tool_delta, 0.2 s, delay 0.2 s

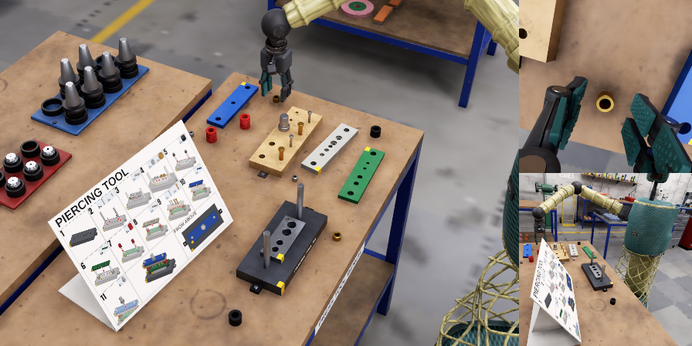R 48 1346 1800, 1 100 0, -88 1 47, 51. Base. Camera 1387, 0 68 73, 100 0 0

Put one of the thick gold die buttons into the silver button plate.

R499500513500500500500 B500500500
